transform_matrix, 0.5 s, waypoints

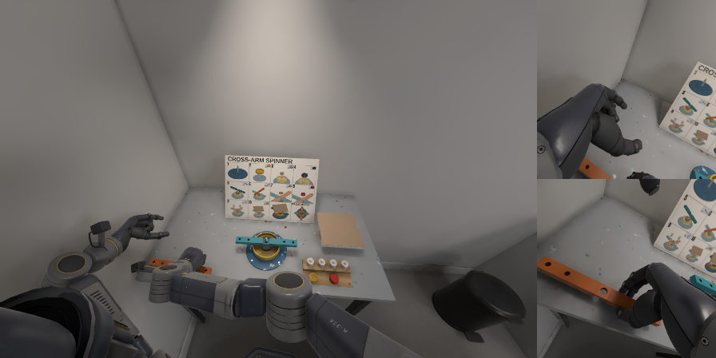R 352 348 35, 0 21 -98, 100 1 0, 19, tips 15 30 124, 24 63 125, 6 63 125, -10 41 59, -21 40 53. L 409 432 192, 58 -57 -59, -70 -71 0, 41, tips 15 -8 125, 15 -85 126, 6 -43 74, -10 -41 66, -21 -39 60. Base. Camera 116 18 710, 75 12 -65, 16 -99 0
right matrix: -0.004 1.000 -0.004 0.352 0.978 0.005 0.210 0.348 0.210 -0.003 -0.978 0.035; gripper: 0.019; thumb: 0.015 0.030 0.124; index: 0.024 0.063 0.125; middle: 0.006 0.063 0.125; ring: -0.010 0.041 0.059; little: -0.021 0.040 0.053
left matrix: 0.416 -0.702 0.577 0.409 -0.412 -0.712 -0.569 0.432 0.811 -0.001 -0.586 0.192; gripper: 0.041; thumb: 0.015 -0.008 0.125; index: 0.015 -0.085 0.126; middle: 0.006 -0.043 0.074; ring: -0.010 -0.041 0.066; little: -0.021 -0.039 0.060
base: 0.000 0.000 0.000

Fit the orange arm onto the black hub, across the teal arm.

right matrix: -0.143 0.989 -0.033 0.367 0.967 0.147 0.208 0.314 0.211 -0.003 -0.978 0.095; gripper: 0.004; thumb: 0.017 0.046 0.119; index: 0.023 0.054 0.123; middle: 0.005 0.055 0.122; ring: -0.010 0.042 0.057; little: -0.021 0.041 0.052
left matrix: 0.417 -0.702 0.577 0.410 -0.413 -0.712 -0.568 0.432 0.810 -0.002 -0.587 0.192; thumb: 0.015 -0.009 0.125; ring: -0.010 -0.040 0.066
base: 0.000 -0.001 0.000
